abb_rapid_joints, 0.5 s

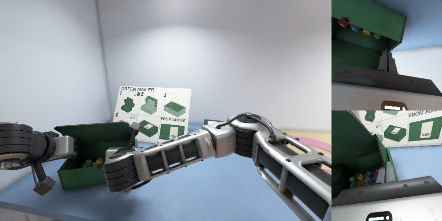R joints 94 18 -100 108 -156 93 106, 553 -40 96, 91 -13 -39, -17 -98 -8, 2. L joints 123 40 -124 111 -122 51 87, 567 156 112, 75 -7 -65, 2 100 -8, 2. Torso joints 297. Base. Head -18 18. Camera 128 -29 375, 90 -29 -31, -31 -95 0
T_ROB_R: MoveAbsJ [93.5,18.3,-100.2,107.6,-155.9,92.6,106.4], vmax, fine, tool0;
T_ROB_R: g_MoveTo 2.2;
T_ROB_L: MoveAbsJ [123.4,39.6,-124.3,110.6,-121.6,51.4,87.4], vmax, fine, tool0;
T_ROB_L: g_MoveTo 1.9;
Set_torso [297.4];
Set_base [0.0,0.0,0.0];
Set_head [-18.1,18.1];

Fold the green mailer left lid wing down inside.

T_ROB_R: MoveAbsJ [93.4,18.5,-100.2,107.6,-155.8,92.0,106.2], vmax, fine, tool0;
T_ROB_R: g_MoveTo 0.0;
T_ROB_L: MoveAbsJ [123.5,39.2,-124.3,110.1,-120.5,51.4,86.6], vmax, fine, tool0;
T_ROB_L: g_MoveTo 27.9;
